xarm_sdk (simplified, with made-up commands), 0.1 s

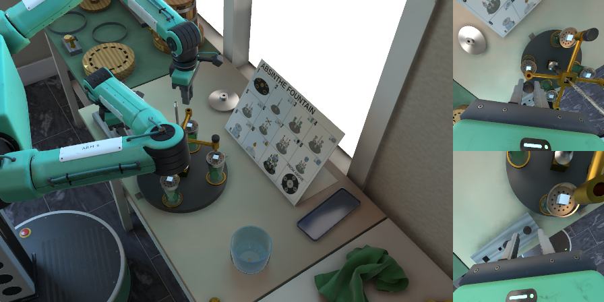R 404 26 109, 19 -4 -98, -20 -98 1, 41. L 599 -18 240, 0 0 -100, -57 -82 0, 22. Base. Camera 361 -1007 1174, 23 61 -76, 94 -33 1
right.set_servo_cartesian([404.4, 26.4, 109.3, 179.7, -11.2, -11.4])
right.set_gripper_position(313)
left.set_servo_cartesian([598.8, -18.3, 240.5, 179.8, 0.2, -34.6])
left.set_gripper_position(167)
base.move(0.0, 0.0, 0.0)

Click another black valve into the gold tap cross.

right.set_servo_cartesian([404.5, 29.9, 97.6, 179.9, -11.4, -11.3])
left.set_servo_cartesian([600.2, -20.4, 234.5, 179.8, -0.1, -34.6])
left.set_gripper_position(85)
base.move(0.0, -0.1, 0.0)
